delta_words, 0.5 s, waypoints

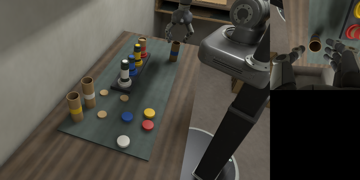R 284 557 1095, 0 100 0, -96 0 27, 67, tips 0 -46 176, 30 44 178, 0 44 178, -30 44 178. Base. Camera 720, 3 67 74, 100 -5 0

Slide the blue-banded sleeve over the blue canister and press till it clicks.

R down 30 tipaway 0 close 24t500512500i500488500m500488500r500488500 B500500500
